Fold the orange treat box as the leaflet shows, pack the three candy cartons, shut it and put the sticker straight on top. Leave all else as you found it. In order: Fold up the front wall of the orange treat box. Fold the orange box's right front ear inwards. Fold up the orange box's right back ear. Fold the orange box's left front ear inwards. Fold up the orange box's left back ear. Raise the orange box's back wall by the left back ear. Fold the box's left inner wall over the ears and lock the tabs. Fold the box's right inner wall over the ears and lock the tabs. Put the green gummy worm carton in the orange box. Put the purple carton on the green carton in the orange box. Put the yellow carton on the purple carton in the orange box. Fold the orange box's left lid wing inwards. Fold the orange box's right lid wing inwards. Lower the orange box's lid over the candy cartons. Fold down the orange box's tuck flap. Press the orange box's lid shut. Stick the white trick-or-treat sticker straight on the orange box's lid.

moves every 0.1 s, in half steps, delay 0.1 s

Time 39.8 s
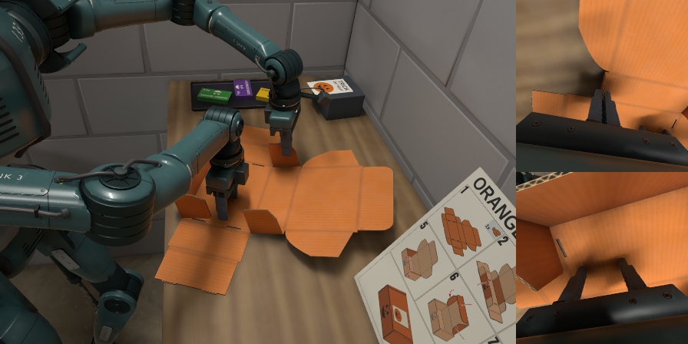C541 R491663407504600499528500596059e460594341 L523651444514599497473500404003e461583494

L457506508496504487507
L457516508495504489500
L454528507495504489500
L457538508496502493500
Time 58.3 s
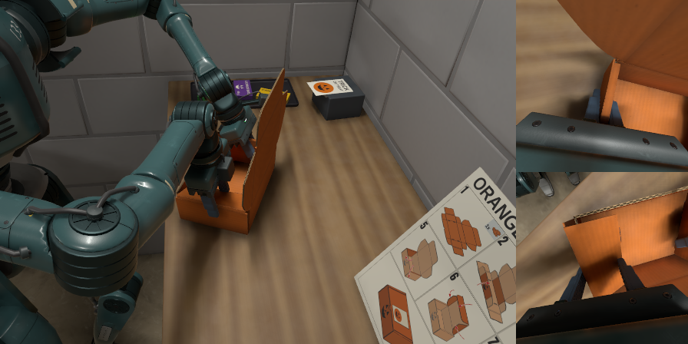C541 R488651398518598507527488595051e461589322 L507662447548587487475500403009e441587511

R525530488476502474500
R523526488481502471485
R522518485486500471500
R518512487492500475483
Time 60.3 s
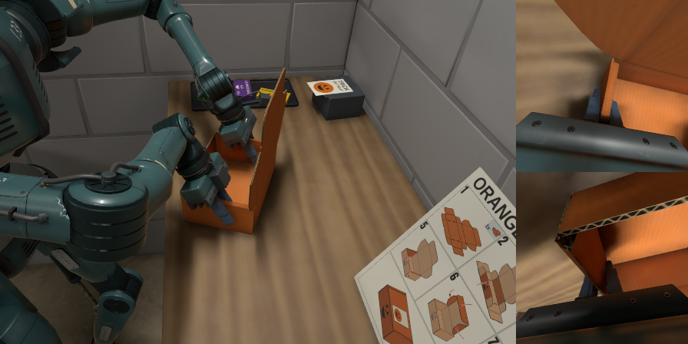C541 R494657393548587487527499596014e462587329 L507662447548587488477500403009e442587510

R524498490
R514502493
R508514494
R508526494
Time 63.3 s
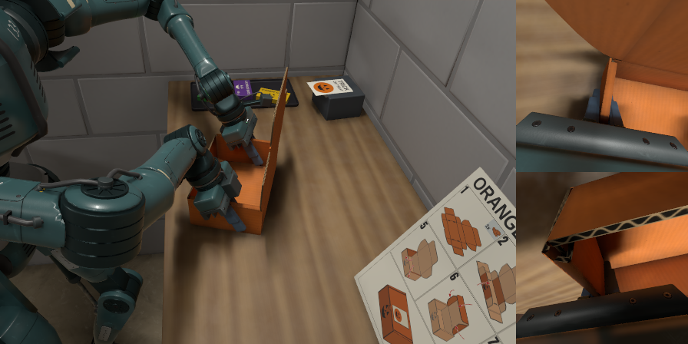C541 R499660391549587490519500598009e461588328 L508662447548587491479501402010e443588509

hold
hold
hold
hold
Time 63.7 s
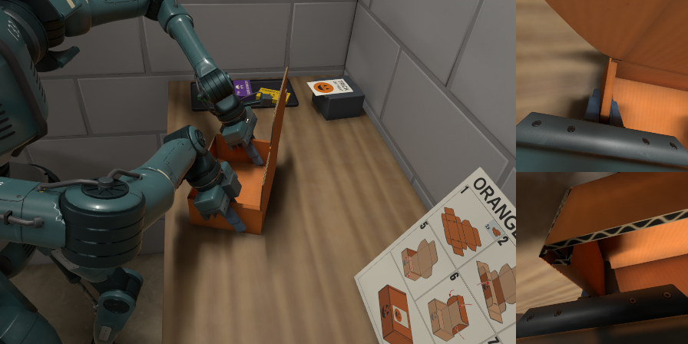C541 R499661391549586490519500598009e461588328 L508662447548587491479501402010e443588509

R508542498
hold
hold
hold
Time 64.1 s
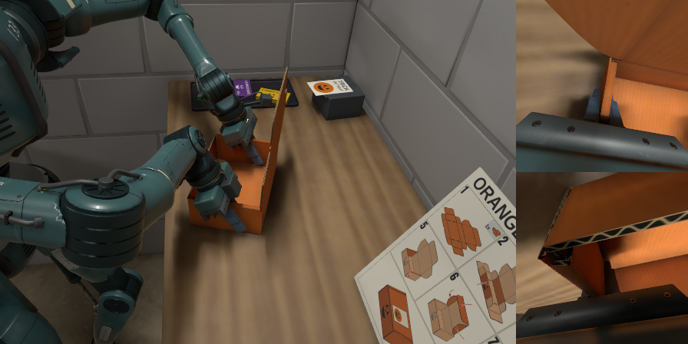C541 R500661391549586490519500598009e461588328 L508662447548587491479501402010e443588509

hold
R510540497501498502503
R512540496
R513536494500498500500
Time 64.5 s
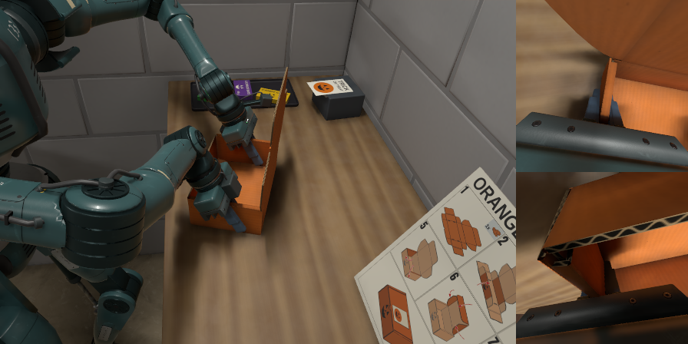C541 R499661392549587491519500598012e461589328 L508662447548587491479501402010e443588509

hold
hold
R514524493498500496507 L500508500496508497510
R514510493498500496509 L500496500496508497516
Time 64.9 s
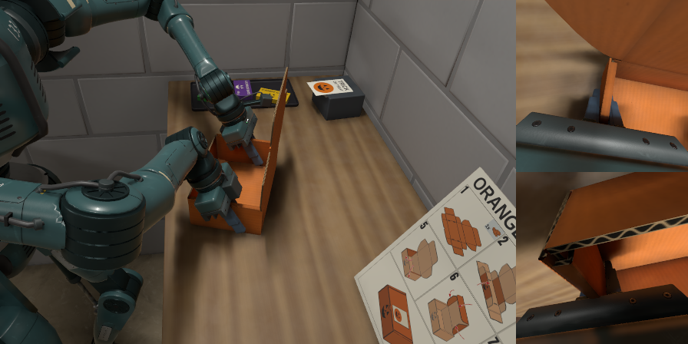C541 R499662392547588492518499598017e461589328 L508662447548587491479501402010e443588509

R505484493 L498478501
R488458499 L496464502
R479428503501502497500 L492444502
R474418502504504500504 L487432504499498498500
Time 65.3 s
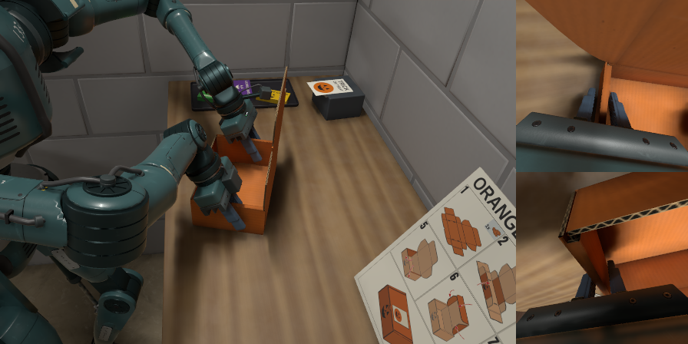C541 R499655391548587491518500598021e462586326 L507656447548587488476500403026e441586511

R476418496513514509500 L481426516498478501500
R484422490521526516500 L477428529497456504505
R490436485527536522500 L477454540496436504500
R496450482533542526500 L479484548494420505504e507494496
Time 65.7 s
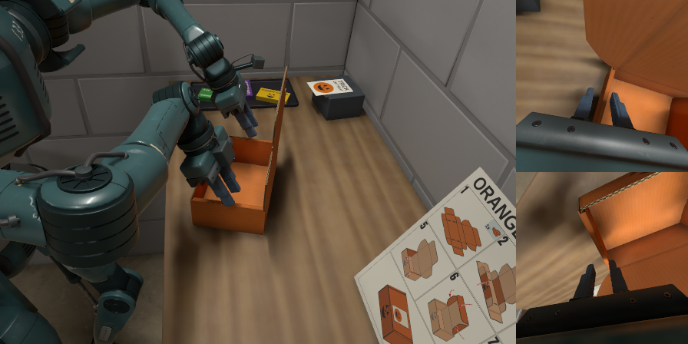C541 R494637390541591496532490594025e462577320 L503640452549587498499498400031e436582514

R502458481537546529500 L480500550495414507500e518494491
R504460480537546529500 L479502548495414507503
R502460481536544527500 L477500547494414505500
R502458481536544527500 L475500548494412505503
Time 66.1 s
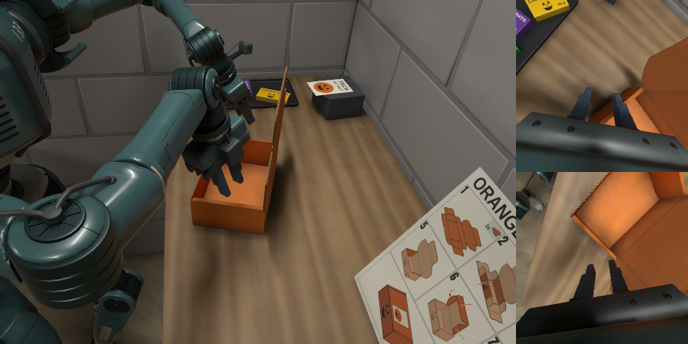C541 R494627386522597511565477572025e459578310 L498639463538590522560495420037e438580513

R505458482536544527500 L474500546494414505500
R507458483536544527503 L473500545494414505503
R514460488536544527500 L473500545495414507500
R522462496535544525500 L474500542495414507504
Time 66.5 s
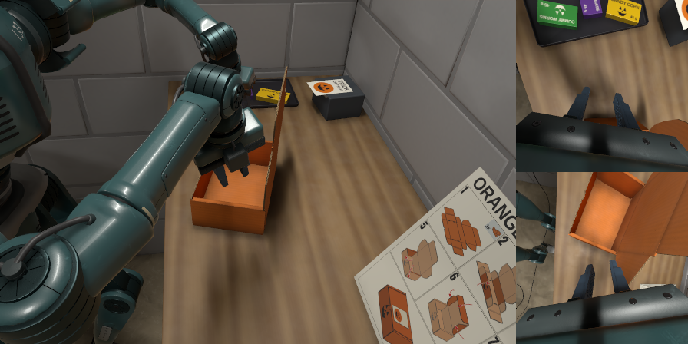C541 R495617382510594533589477539028e455581300 L492639473514593535596495474043e439581513

R532464502536544527500 L473500549494414505500
R539466507536544527500 L469502560496414504505
R545472509532542524500 L467504579496416502500
R546476511529536522500 L466504595498418501506
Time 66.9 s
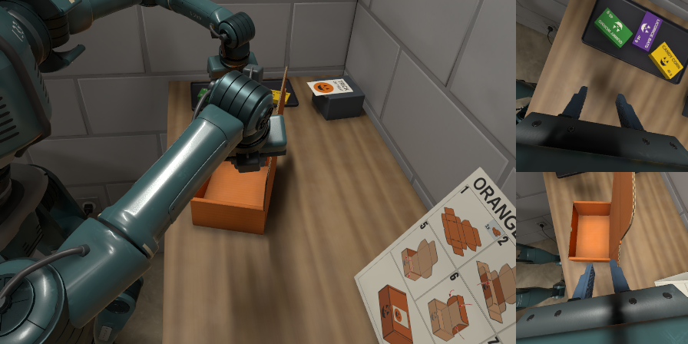C541 R502609383507583555600491502028e453584297 L486639485487594531592500539052e436581514

R536482509524528517500 L466506604500420500500
R525486505516520510500 L468508607500422500506
R513494503507510505500 L469508609500424500500
L471512604501428502500
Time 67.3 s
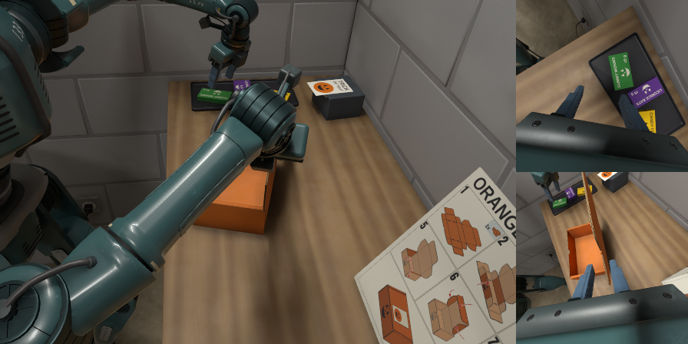C541 R509605384510575566598503482028e454587297 L479640509472594517552500585064e425580519

L479534575503448501500
L486554545502468499500
L495552521502486499500
L498538505500498500503
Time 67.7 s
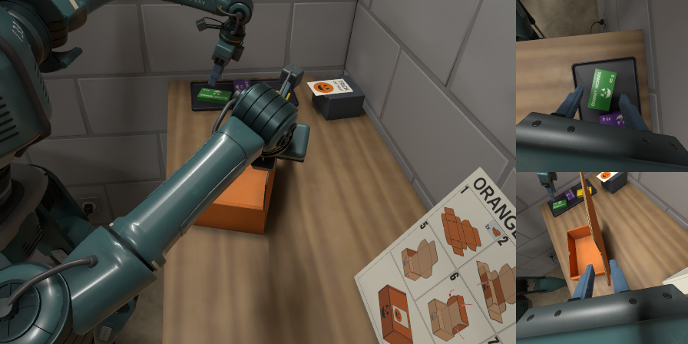C541 R509605384510574566598503482028e454587297 L474648523467594506519500598064e420579520

L500518500
L502506499
hold
hold
